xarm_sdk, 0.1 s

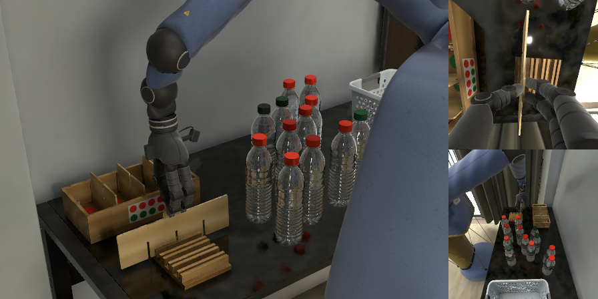R 627 110 873, -11 2 -99, -98 14 12, 1, tips 0 -12 177, 15 12 178, -15 12 179. Camera -353 852 1643, 65 -60 -46, -68 -73 -2
arm.set_servo_cartesian([627.3, 109.8, 873.1, 173.4, -0.1, -98.0])
arm.set_gripper_position(7)
arm.move_thumb(0.0, -12.0, 177.3)
arm.move_index(15.2, 11.8, 178.3)
arm.move_middle(-15.2, 11.5, 178.7)

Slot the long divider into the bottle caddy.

arm.set_servo_cartesian([628.5, 109.5, 885.5, 173.3, -0.1, -98.0])
arm.set_gripper_position(0)
arm.move_thumb(0.0, 14.7, 161.7)
arm.move_index(15.2, -7.4, 168.3)
arm.move_middle(-15.2, -9.6, 167.7)
